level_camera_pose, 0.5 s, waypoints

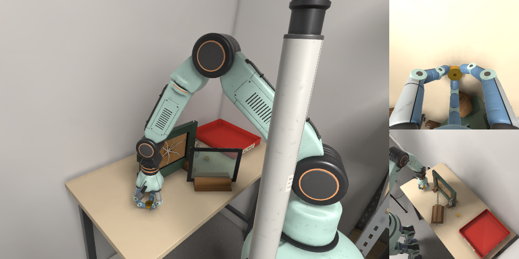R -94 662 649, 1 100 -1, -76 1 65, 23, tips 0 -19 145, 18 10 147, -16 10 146. Base. Camera 1450, 5 46 88, 99 -11 0
R477666412501600499424501565023t500500500i500500500m500500500 B500500500

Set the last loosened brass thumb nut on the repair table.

R477668412500600500426500567028t500496500i503502500m497502500
